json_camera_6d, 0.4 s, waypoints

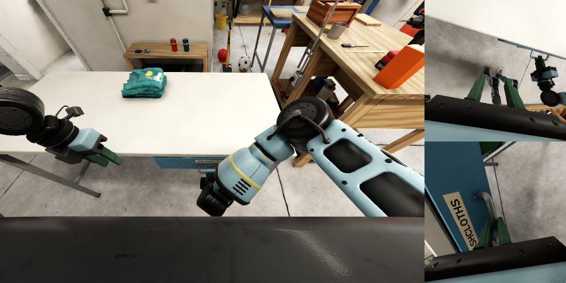R 2 137 617, 1 -18 98, -1 98 18, 12. L -302 60 421, 26 55 79, 97 -15 -21, 41. Base. Head 0 55. Camera 1303, 0 -58 -82
{"right": {"position": [0.002, 0.137, 0.617], "rotation": [1.000, 0.008, -0.006, -0.007, 0.984, 0.180], "gripper": 0.012}, "left": {"position": [-0.302, 0.060, 0.421], "rotation": [-0.002, -0.820, 0.572, 0.965, -0.151, -0.213], "gripper": 0.041}, "base": [0.000, 0.000, 0.000], "head": [0.000, 0.959]}

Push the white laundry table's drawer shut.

{"right": {"position": [0.002, 0.119, 0.629], "rotation": [1.000, 0.001, -0.001, -0.001, 0.977, 0.212], "gripper": 0.000}, "left": {"position": [-0.303, 0.059, 0.422], "rotation": [-0.002, -0.820, 0.573, 0.965, -0.151, -0.213], "gripper": 0.041}, "base": [0.000, 0.000, 0.000], "head": [0.000, 0.958]}
